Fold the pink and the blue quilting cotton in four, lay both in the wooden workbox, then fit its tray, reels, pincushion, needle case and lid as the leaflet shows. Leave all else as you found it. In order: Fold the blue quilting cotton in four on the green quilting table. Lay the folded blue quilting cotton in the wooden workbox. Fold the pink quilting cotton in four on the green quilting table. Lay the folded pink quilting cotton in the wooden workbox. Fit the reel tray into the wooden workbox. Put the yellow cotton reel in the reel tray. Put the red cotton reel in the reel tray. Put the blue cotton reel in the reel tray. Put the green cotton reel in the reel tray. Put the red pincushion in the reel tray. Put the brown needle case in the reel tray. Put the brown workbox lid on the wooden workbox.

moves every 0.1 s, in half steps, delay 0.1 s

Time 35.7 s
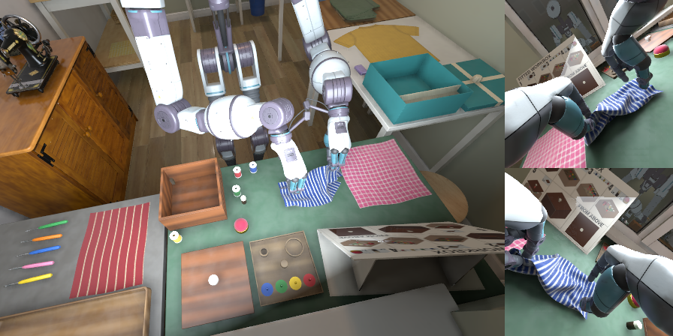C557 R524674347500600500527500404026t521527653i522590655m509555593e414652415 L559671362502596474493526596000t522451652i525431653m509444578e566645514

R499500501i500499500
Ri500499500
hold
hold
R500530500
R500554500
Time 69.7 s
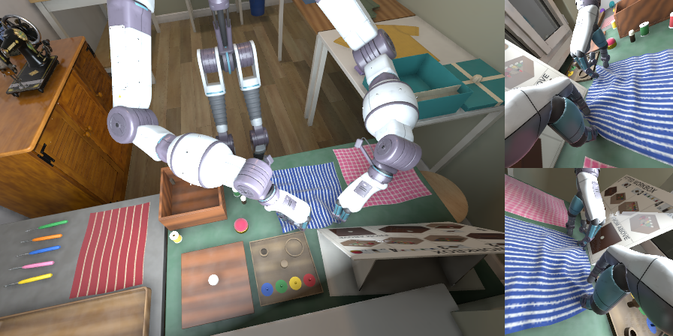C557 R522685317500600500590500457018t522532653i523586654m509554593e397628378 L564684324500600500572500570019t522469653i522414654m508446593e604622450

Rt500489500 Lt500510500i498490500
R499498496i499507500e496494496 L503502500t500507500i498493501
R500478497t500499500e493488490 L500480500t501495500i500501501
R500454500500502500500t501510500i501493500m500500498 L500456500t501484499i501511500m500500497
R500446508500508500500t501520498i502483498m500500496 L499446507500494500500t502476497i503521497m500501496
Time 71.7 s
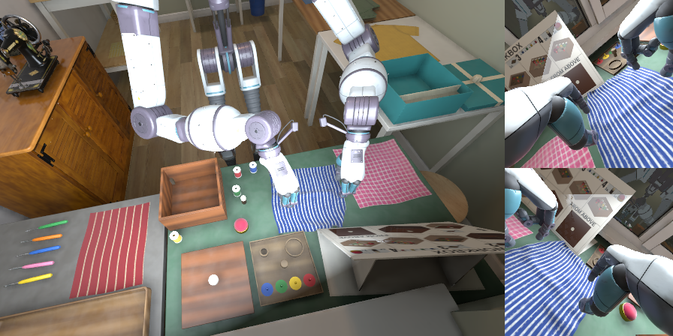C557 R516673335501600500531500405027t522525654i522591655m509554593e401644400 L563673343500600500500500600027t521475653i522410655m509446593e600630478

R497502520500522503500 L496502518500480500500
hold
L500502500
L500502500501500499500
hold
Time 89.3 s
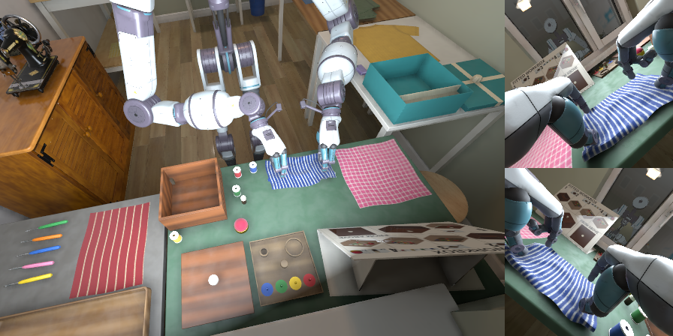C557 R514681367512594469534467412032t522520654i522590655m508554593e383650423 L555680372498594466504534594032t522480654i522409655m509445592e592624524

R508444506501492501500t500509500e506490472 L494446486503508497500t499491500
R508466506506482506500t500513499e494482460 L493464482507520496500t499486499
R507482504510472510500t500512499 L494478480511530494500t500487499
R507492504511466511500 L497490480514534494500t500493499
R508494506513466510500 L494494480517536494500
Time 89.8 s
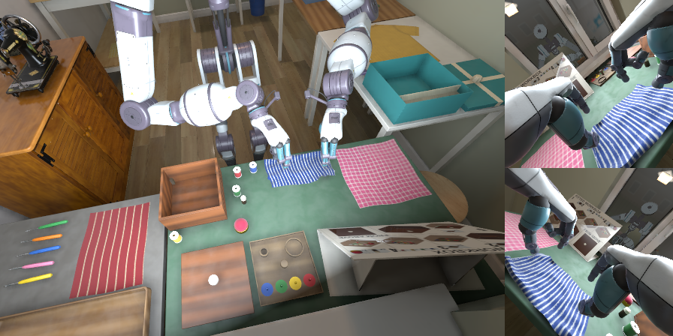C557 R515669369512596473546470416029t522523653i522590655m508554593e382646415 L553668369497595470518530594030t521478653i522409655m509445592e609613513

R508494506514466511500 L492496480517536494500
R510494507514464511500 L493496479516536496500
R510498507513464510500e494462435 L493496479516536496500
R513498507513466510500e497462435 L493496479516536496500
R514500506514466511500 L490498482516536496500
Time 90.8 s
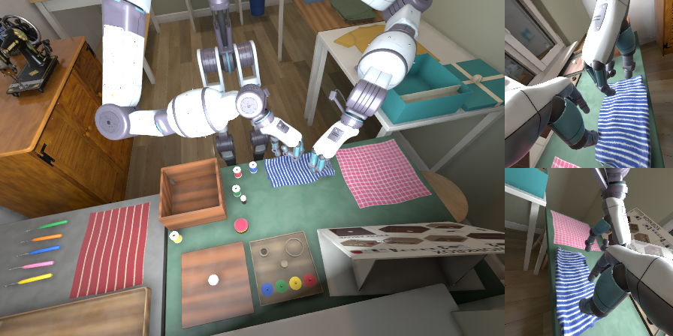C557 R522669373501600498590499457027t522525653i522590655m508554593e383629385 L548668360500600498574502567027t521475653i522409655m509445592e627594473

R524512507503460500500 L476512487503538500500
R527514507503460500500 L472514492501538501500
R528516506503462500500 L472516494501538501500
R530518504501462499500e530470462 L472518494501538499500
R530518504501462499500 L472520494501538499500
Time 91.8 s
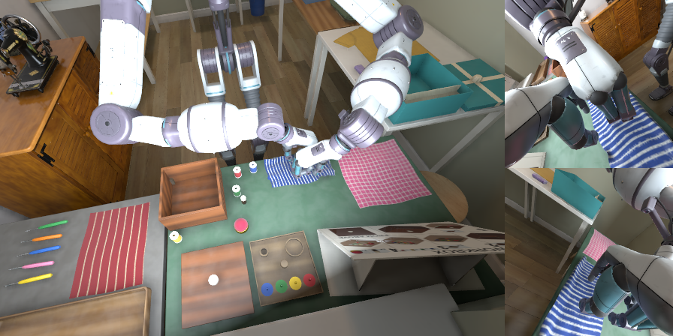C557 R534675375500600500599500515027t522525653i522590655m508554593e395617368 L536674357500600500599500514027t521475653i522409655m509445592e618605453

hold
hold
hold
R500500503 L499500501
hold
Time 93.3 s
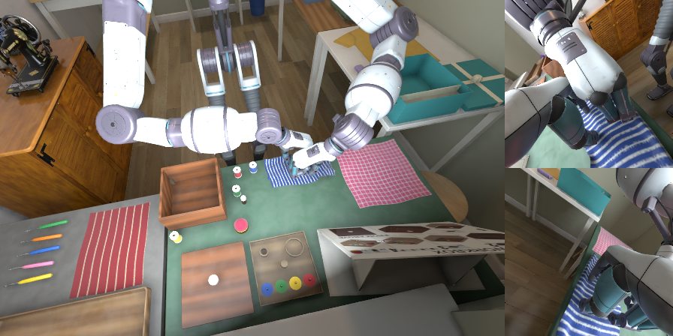C557 R533684381500600500599500515027t522525653i522590654m508554593e394622373 L535683362499600500599501514027t521475653i522410655m509445592e617608457

Rt500505499i501494499m500500497
Rt500507499i501492499m501499496
Rt501509499i501491499m501500496 Li500502500
Rt502514498i502487498m500500496 Lt500501500i500501500
R499510499t502514498i502487498m500500496 L501512499t501494499i501507499m500500499
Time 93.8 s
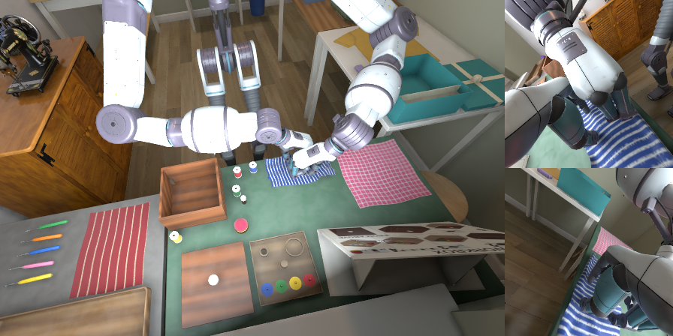C557 R533684381500600500599500515021t521528652i523585654m509554589e394622373 L535683362499600500599501514027t521475653i522410655m509445592e617608457

Rt501509499i501492499m500500496 Lt501487498i502514498m500501496
Ri500498500m500500496 Lt502480496i503521495
Rt500502501i500502501m500500496 L506512500t502479495i504524494m500500496
Ri500501501m500500496 Lt501483496i503519495m500500496
Lm500500496
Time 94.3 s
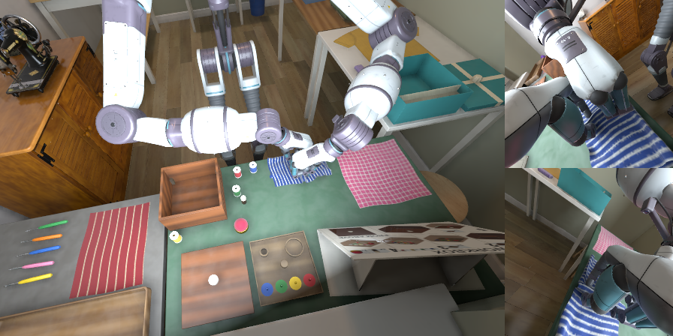C557 R532684381500600500599500515006t522538652i524574652m509554583e394622373 L535684362499600500599501515000t523457649i525430650m509446588e617608457

Rm500501498 Lt500495500i500504500m500500496
Rt499501500i499501501m500501500 Lt500499501i500501501m500500496
Rt500502500m500501502 Lt500501501i500500501m500500496
Rt500503500i500499500 L501508499t499502502i499498502m500500496
Rt500506499i500497499 Lm500499497
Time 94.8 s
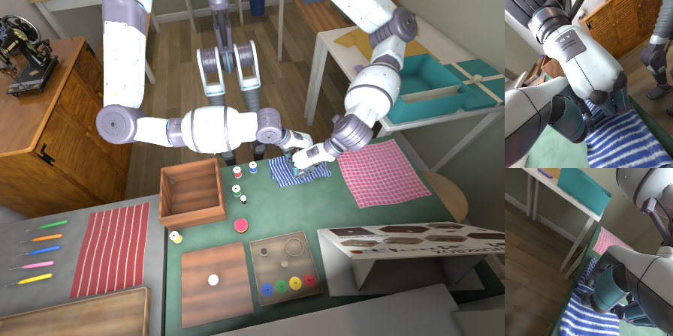C557 R532684381500600500599500515007t522537652i524574654m509555581e394622373 L535684362500600500599500515000t523453650i525433651m509446582e617608457

Rt500511498i501492498
Rt501516496i502488496m500500499 Lt499499500i500501500
Rt502521493i503483494m500500498 Lt500496499i501504499m500499500
Rt502519494i502486495 Lt500493498i501506498
Ri502487495m500501498 Lt501485495i502514495m500500501
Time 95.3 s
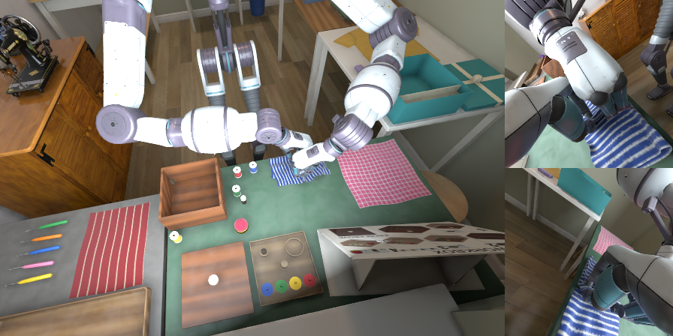C557 R532685381500600500599500515000t522545651i525566651m509555581e394622373 L535684362500600500599500514000t523453651i525433652m509445579e617608457

Rt502519493i502486494 Lt501483494i503516494
R501510499t502520493i503484494 Lt501482493i503517493m499500500
L503512500t501481493i503517493m500500499
L503512500t501481493
Rt502521493i502483493 Li503518493
Ri502483493
Rt502522492
Rt502523492i503482493 Lt502479492
Ri503482492 Li504518492
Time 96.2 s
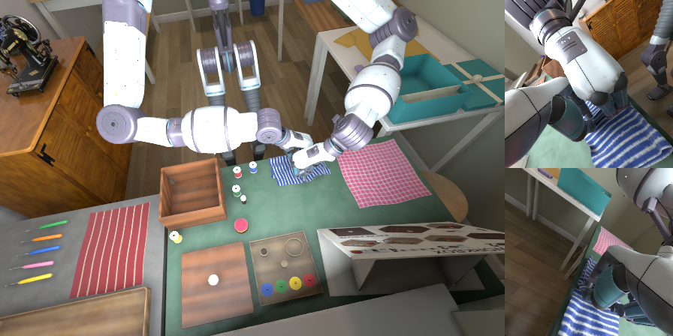C557 R533684381500600500599500515000t522545652i525565653m509556579e394622373 L535684362500600500599501515000t522453651i525434653m509445579e617608457

hold
Rt503524491i504481492
R499510499 L501510501
R500494497 L500494503t501480493
R503472497 L499474501i497517492
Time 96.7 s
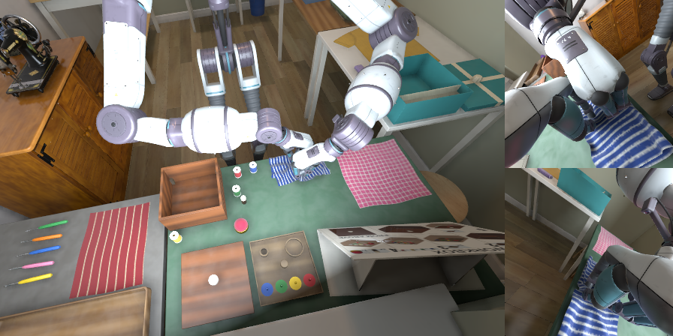C557 R533684381500600500599500515000t522545652i525564653m509556579e394622373 L535684362500600500599500515000t523452651i532435653m509445579e617608457

R506448497t503525491 L497450500i497518492
R503436500 L496434501
R500428503e501472476 L497428503t503480492i500520491
R500426500i504480491 L499428501
R500450500 L501450499
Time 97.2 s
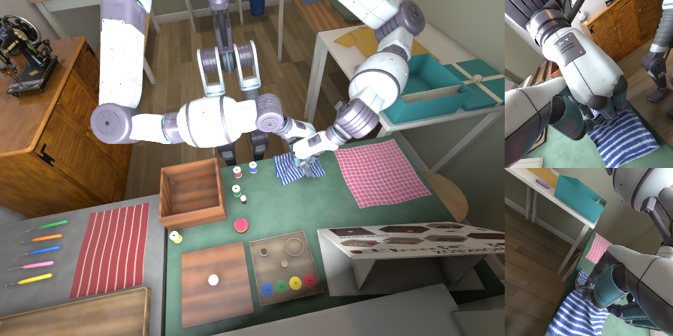C557 R533671381500600500599500515000t522545653i525565653m509556579e394618369 L534671362500600500599500514000t520451651i527434653m509445579e620604457

hold
hold
hold
R500500500
hold
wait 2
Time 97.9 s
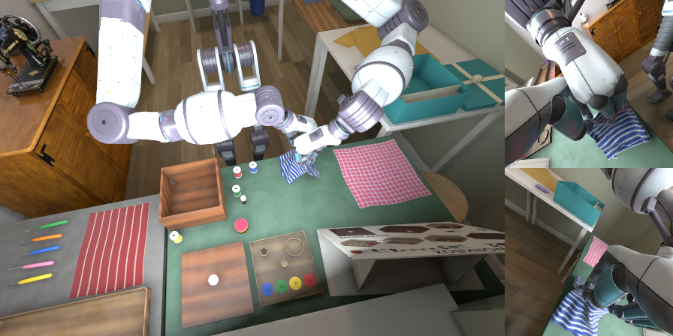C557 R533665380500600500599500515000t521545653i525565653m509556579e394615367 L535664362500600500599500514000t519451651i525434653m509445579e621601456

hold
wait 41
R500454500 L499454499
R499408499 L496408499
R492386494 L490386493500500497500
R476402490 L476402490501500496500
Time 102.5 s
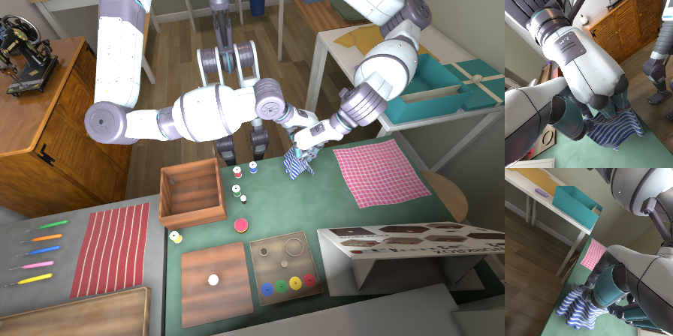C557 R533655380501600500599500515000t522545653i525565653m509556579e395612364 L534655362500600499599500515000t519451651i525434653m509445579e623598455

R446434472500500503500 L443434472503498489500
R418470455500498506500e426454489 L414470453504498482500
R401496446501498507500 L394494445506498477500
R398498443501498507500 L393496443503498477500
R400500448500498506500 L395498446503498477500
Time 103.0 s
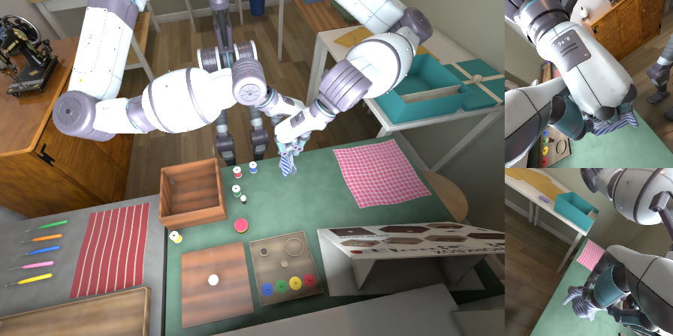C557 R518641372498600499599502516000t522545653i525565653m509556579e381601361 L519641354512599502598488515000t519451651i525434653m509445579e613602434

R402498450500498506500 L398498449504498479500e407510378
R402502450499500507500 L395502449503500480500e401502384
R400504450499500507500 L394504450501500479500
R398516460 L394516459501500482500
R397524470 L393524469500500486500
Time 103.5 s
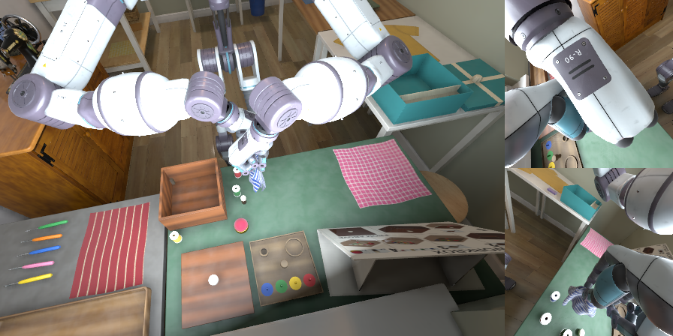C557 R491641358493600498598508517000t522545653i525565653m509556579e358592367 L492641341531595506594468516000t519451651i525434653m509445579e588605403

R397530479501500501500 L393530477500500489500
R400530482e422468549 L397528482500500492500
R404526483 L404526483499500496500
R411522482 L411524484
R419526484501500499500 L419526484497500503500
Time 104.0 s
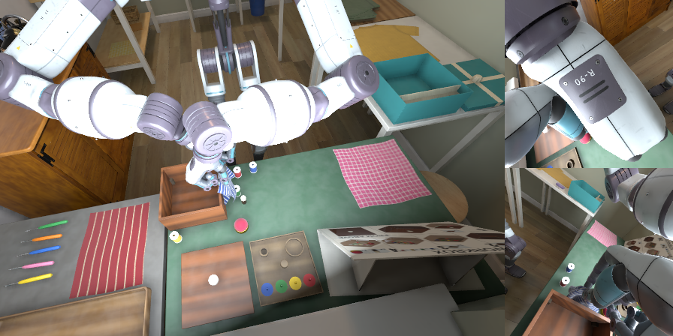C557 R464648352492600498598508517000t522545653i525565653m509556579e336585380 L465648334541591508590459515000t519451651i525434653m509445579e562607387

R428534487503500492500 L429534489497500506500
R438544489504500484500 L445544493496500510500
R449552491504500479500 L456550493497502514500
R458556491503500480500 L466554494496502516500
R463554492501500484500 L469554494496500516500
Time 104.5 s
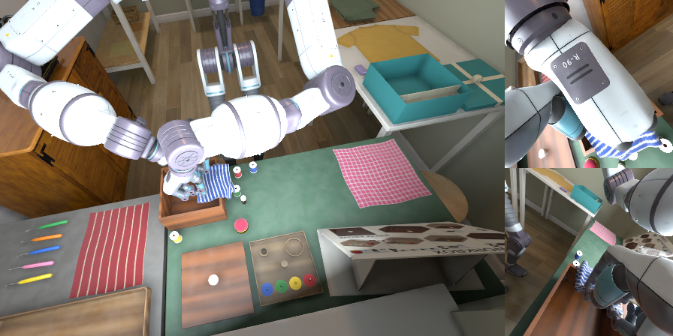C557 R447657349500600501599500517000t522545653i525565653m509556579e324581393 L448656331537593507591463516000t519451651i525434653m509445579e548612386

R466550494501500490500 L473552496496500516500
R467548496e493502513 L475548494496500518500
R470546496 L476546496496500518500
R475542494 L479544496496500516500
R483526497 L487528496496500510500
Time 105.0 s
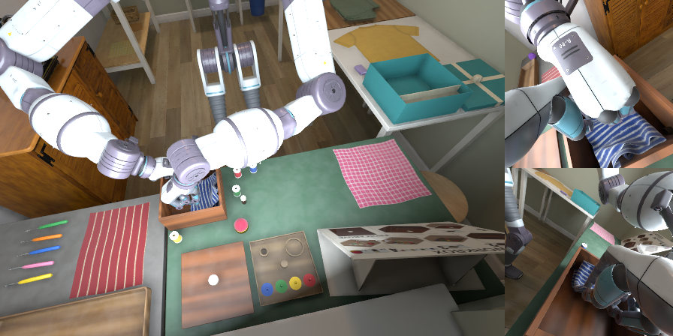C557 R437671348511599502598489517000t522545653i525565653m509556579e321583399 L439671330522598504596478517000t519451651i525434653m509445579e545620392

R493510499
hold
hold
hold
hold
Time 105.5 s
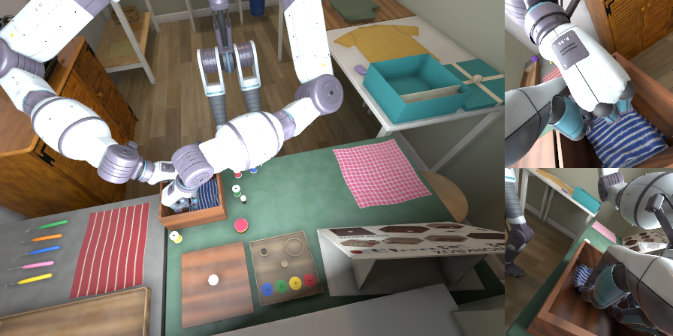C557 R435675347510599502598489517000t522545653i525565653m509556579e320583400 L437674329517598503597482517000t519451651i525434653m509445579e545622394

hold
Rt502520493i503486494m500499502 Lt505485495i503515494m500500502
Rt501506498i500500499m500499507 Lt503498499i500501498m500501507
Rt500494500i498512501m500497510 Lt502509502i498490501m500501511
Rt499491501i497514502m500499511 Lt502512502i497487501m499499509
Rt499490501i497514502 Lt501513502i497488502m499500507
Rt500495501i499505501 Lt500506501i499495501m500500503
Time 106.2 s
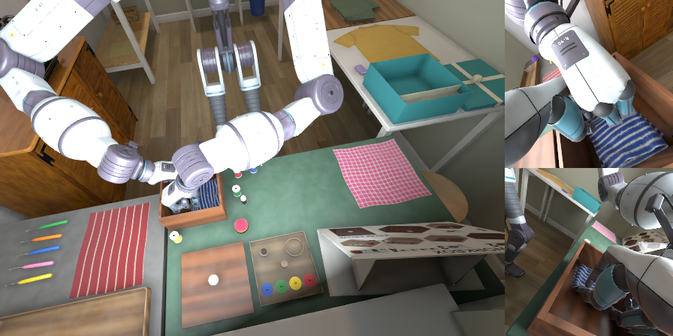C557 R435675347510599502598490517002t522542653i524574654m509553589e320583400 L437675329517598503597482517002t521458653i524426654m509445589e545622394

Rt500499500 Lt500501500m500500502
Lm500500501
hold
hold
R501452501499500507500 L501452501499500510500e521490499
R504406501497500511500t500499500 L506406503497500520500t500501500e541488501
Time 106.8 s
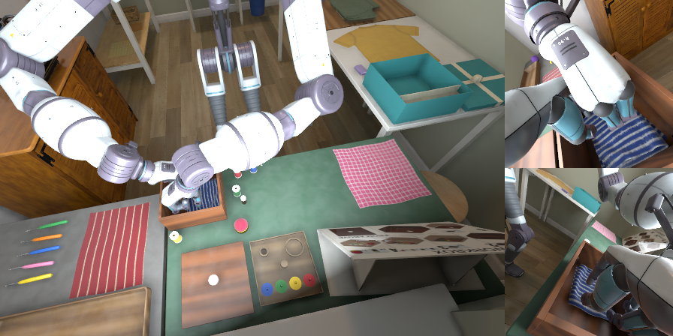C557 R435675347510599502598490517009t521537653i523579655m509554593e320583400 L437674329517598503597482517009t521463653i523420655m508445593e545622394

R516388501497504514500 L521386501496496524500e555488510
R527412507500510514500i500501500 L540410508497490523500t500502500i500499500
R540442506500520508500t500497500i500503500 L571440509497480514500t500503500i500497500
R547472507500530503500t500499500i500501500 L599474514500472506500t500501500i500499500
R555492510500534500500t500497500i499504500 L613494517501468501500t500504500i499496500
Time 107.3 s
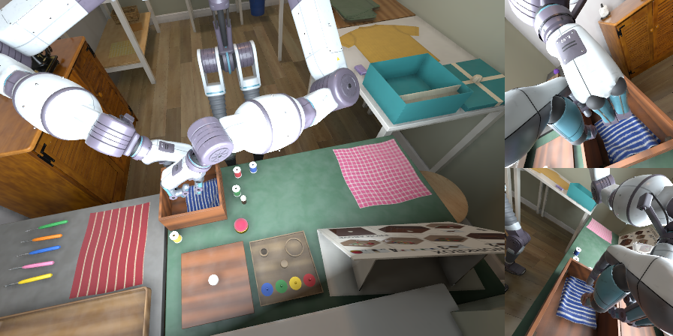C557 R440653348500600500600500509011t521536653i523580655m509554593e319575397 L444652330501600499597500524012t521465653i523419655m508445593e560621398

R559494509501534499500t501500500i500501500 L615496518500468500500t500501500i499499500
R561496510500534497500t500496500i499504500 L615498518500468500500t500504500i499496500
R561500510499534499500t500499500i500500499 L615500518501468499500t500501500i500499500
R565502511499534499500t500496500i500503500 L615502518501468499500t500504500i499496500
R568504509499534499500t501500500i500501500 L615502518501468499500t500501500i500499500
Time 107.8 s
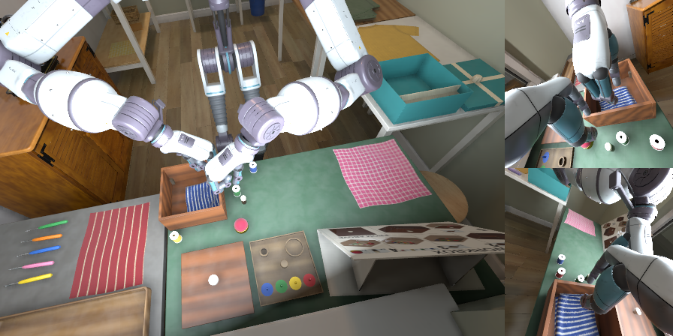C557 R455651350500600501598500478016t521532653i523584655m509554593e324582393 L474651335500600500586500551017t521468653i523416655m508445593e583622417

R574506509499530501500t500496500i499504500e552558473 L615506521500470500500t500504500i499496500
R582508509499528501500t500495500i499505500e565564469 L613510520500474500500t500504500i499496500
R588512509497524500500e576572469 L613514523501476499500
R591518509497524500500e583576473 L613518523501476499500
R595520507499524501500 L610520525500476500500
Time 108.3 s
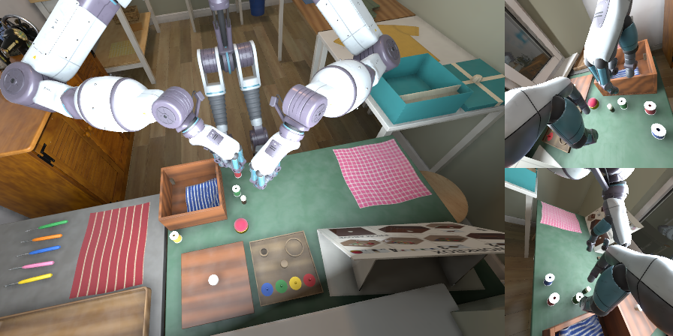C557 R475653352500600501588500453024t521527653i522589655m509554593e339598386 L505653340500600500569500572024t521473653i522411655m508445593e602618438

R598518507500522500500 L610518523499478499500
R596522509497522500500 L610520525499478499500
R598522507497524500500 L612520524500476500500
R598522507499524501500e612562490 L610520525500476500500
R598522507499522501500e613554492 L612520524501478499500
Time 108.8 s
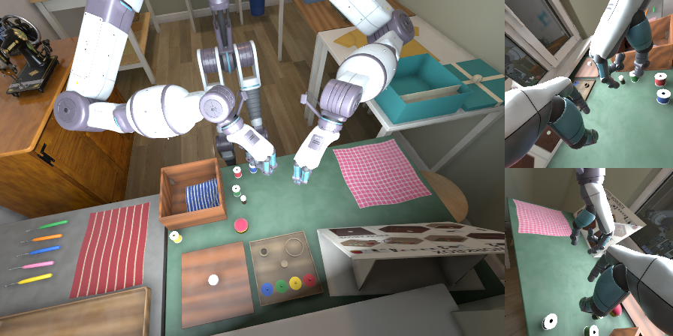C557 R500658354501600501576500435025t521526653i522589655m509554593e365617381 L534658346500600500552500585025t521474653i522411655m508445593e617609460

R598522507499522501500e615550499 L612520524501478499500
R598522510499522501500e616548506 L612520524500476500500
R596520509497524500500t500499500i500501500e616540509 L610520525499476499500t501501500
R596522509497524500500e616536511 L610520525499476499500
R598524510499522501500e616530514 L609520524500478500500
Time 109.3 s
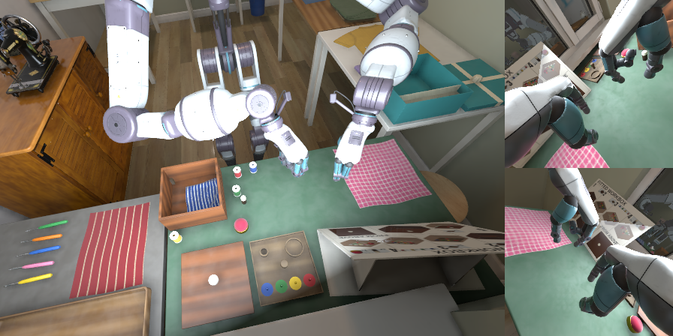C557 R526663355500600501560500420025t521526653i522590655m509554593e395630381 L563663353500600500533500594025t521474653i522411655m508445593e627595477

R599524509499522501500e617524518 L610518523500478500500
R598522507499522501500e615518521 L612520524500476500500
R598522507499524501500e615514524 L610520525500476500500
R596522509497524500500e613508525 L610520525499476499500
R598522510497522500500e612498521 L612518524499478499500
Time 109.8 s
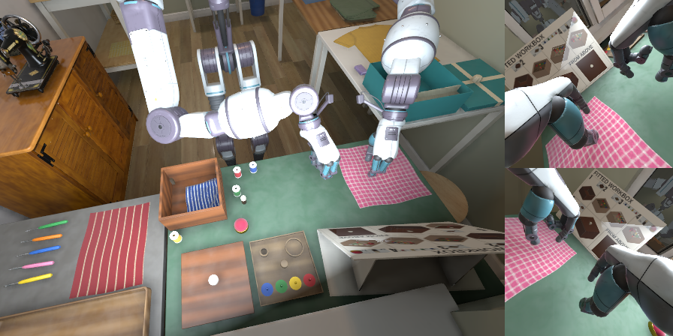C557 R551669357500600501542501409026t521526653i522590655m509554593e426635386 L593669359499600500512500599026t522474653i522411655m508445593e633580488

R598522510499522501500e607472497 L610520525500478500500
R599522509500522500500e607446472 L612518524500476500500
R598520504499522499500e609428465 L610520523500476497500
R588520506500522500500e603430473 L603520521500478497500
R555510504500514500500e568454486 L565510514499486499500
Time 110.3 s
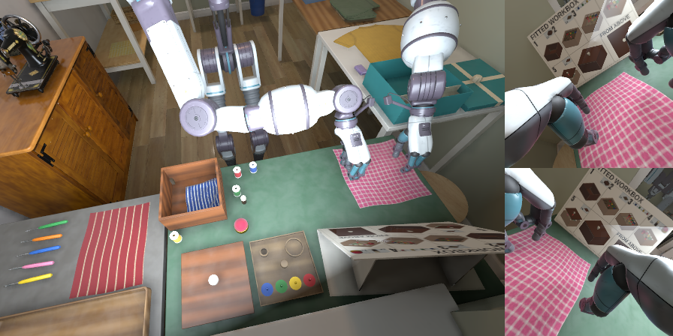C557 R577674359500600500522500402026t521526653i522590655m509554593e455626384 L622674365500600500491500600026t522474653i522411655m508445593e636569493

R520504503 L524504507
hold
hold
hold
hold
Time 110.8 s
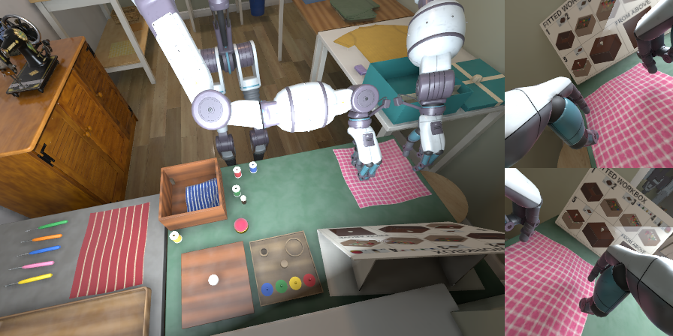C557 R584675360500600500515500401026t521526653i522590655m509554593e463620382 L630675367500600500485500599026t522474653i522411655m508445593e636566494

hold
R501502501
hold
hold
hold
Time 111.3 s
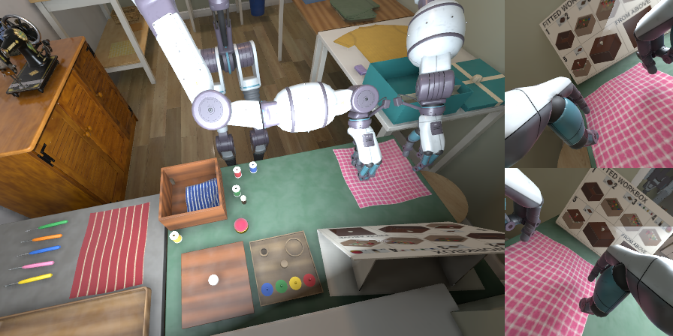C557 R584676360500600500515500401026t521526653i522590655m509554593e464620382 L631675367500600500485500599026t522474653i522411655m508445593e636567494

hold
R506522506500492500500e500484483 L497524506501508501500
R510544507497486500500e499480482 L494546508501512501500
R507550504499488501500e499494493 L496550507501510501500
R503536503e499504504 L500536503500504500500
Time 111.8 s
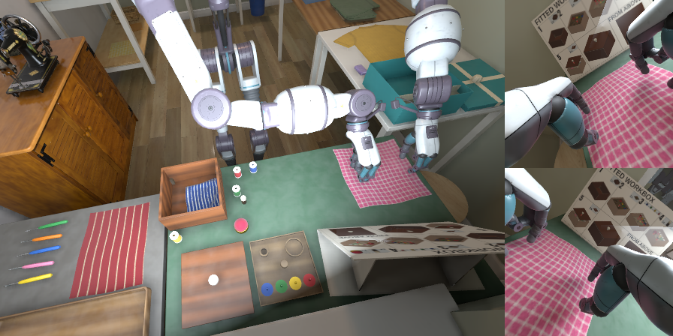C557 R585682361500600499521499402026t521526653i522590655m509554593e464618380 L630681368500600500490500599026t522474653i522411655m508445593e635569493

R500520500 L500520500
R499510499 Li500498500
hold
hold
R499510499500500500500t500502500i500497500 Lt500498500i500501500
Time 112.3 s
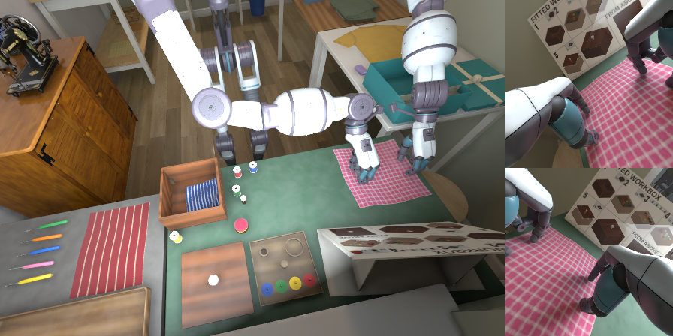C557 R586684361500600500523500403026t521526653i522591655m509554593e464618380 L630684368500600499491501600026t522474653i522411655m508445593e634573493

Rt501504499i501495499 L500510503t500496500i500504500
Rt501513498i502486498m500500497 Lt501487498i502512498m500500497
R500510497t502522495i503478495m500499496 Lt501478495i503521495m500501496
Rt502524494i503477494m500499496 Lt502477494i504525493m500500496
Rt502519495i503483495m500500496 L500508500t501483495m500500496
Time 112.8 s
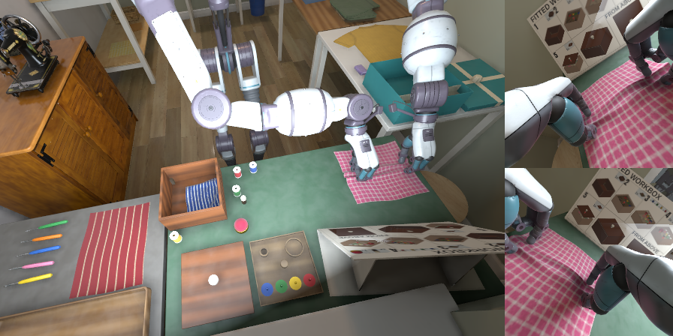C557 R585685361500600500523500403002t522541650i524574652m509554589e464619380 L630684369500600500491500600003t522459650i524425652m508446589e634573493

Rt501509498i501493498m500500496 Lt501492499i501507499m500500496
Rt500502501i500499501m500500496 Lt500498500i500501501m500500496
Rt500499502i500502502m500500496 Lt500500501i500499501m500500496
Rt499498502i499502502m500500496 Lt499501502i499499502m500500496
Rt499496502i499503502m500500496 L501504501t499504502i499497502m500500496
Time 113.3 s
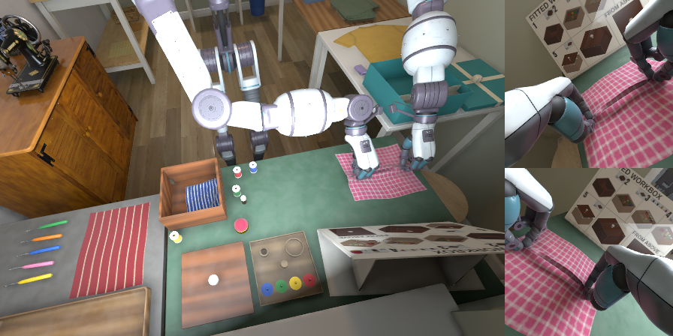C557 R586685361500600500523500403000t523549650i525567651m509554583e464619380 L630685368500600500491500600000t523452649i525432651m509446583e634573493

Ri499504502m500501497 Lt499503502i499498502
Rt499496502 Lt500501501i500499501m500499498
Rt499498501i499503501m500501501 Lt500499500i500500501
Rt500503500i500498500 L501508501t500494499i501505499
Rt500508498i501492498 Lt500491498i501508498
Rt502516494i503484494m500501500 Lt501485495i502514495
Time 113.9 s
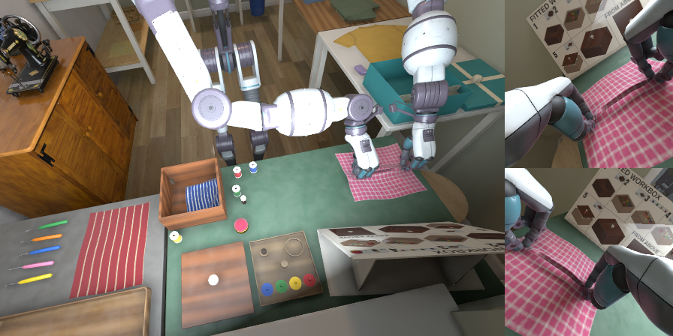C557 R586684361500600500523500403000t522548651i525568653m509555581e464618380 L630684368500600500491500600000t523452651i525433652m509445579e634573493

R500508500t502517494i503484494m500501499 Lt502483494i503516494
Rt502515494i503485494m500501498 L501510501t502481493i503518493
Rt502515494 Li503518492
Rt502516494i502484493 Lt502480493i503519492m500499499
Ri502483493 Lt502480492
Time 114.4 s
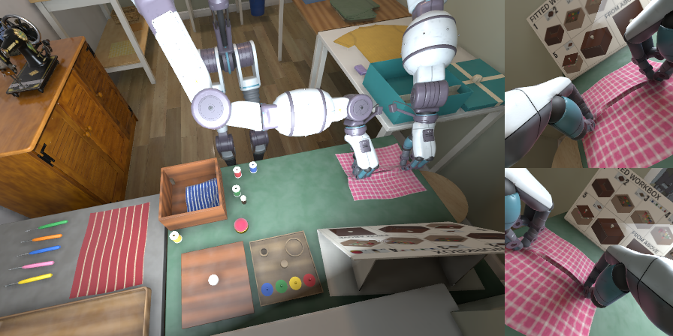C557 R585685361500600499523499403000t522552650i527565652m509556579e463619380 L629684368500600500491500600000t522451651i525434653m509445579e634573493

hold
Rt503517493 Lt502480492i504520491
Rt503518493i503482492
R501508499
R501506499 L501508501
R503498500 L501500501
R503488500 L501490501
R503478500 L500480500
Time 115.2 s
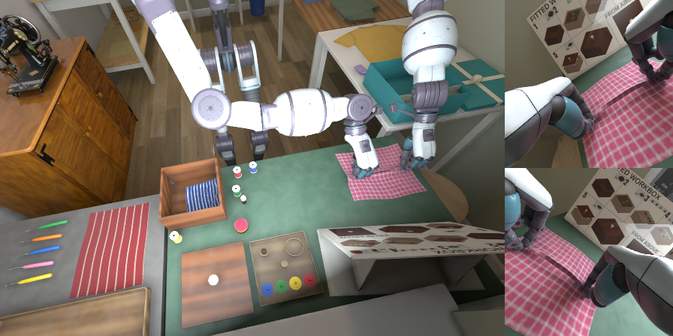C557 R585684361500600500523500403000t521552651i526565653m509556579e463619380 L629684368500600500491500600000t522451652i525434653m509444579e635573493

R500472500 L499474501
R499474501t503518493m500500499 L497474500
R500478500t500494502i498506502m499498514 L497476500t502480492
R503488500t500498502i498502502 L500486500
R501496501t500499502
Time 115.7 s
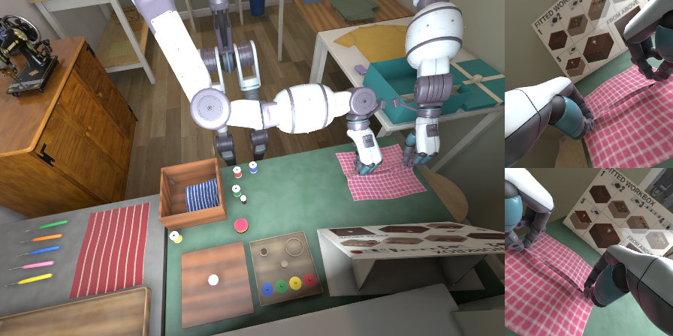C557 R586678361500600499523500403000t521551651i526566653m509555582e463617379 L629678368500600500491500600000t522451652i525434653m509444579e636567493

Ri500497501m500501503
R500500500t501501500i501497500
Rt502512496i503486495m500500497
Rt503522492i504477491m500499496
Ri503480491m500500496
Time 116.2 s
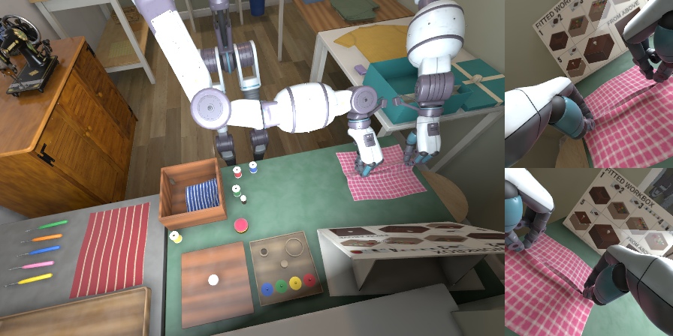C557 R586677361500600500523500403000t521550653i526565655m508554592e464617379 L629677368500600500491500600000t522450651i525434653m509444579e636566493

R500500500t502513495i502488495m500500496 L500500500
Rt501504498i501496498m500500496
Rt501500499i501499500m500500496
Ri500499500m500500496
L500500500
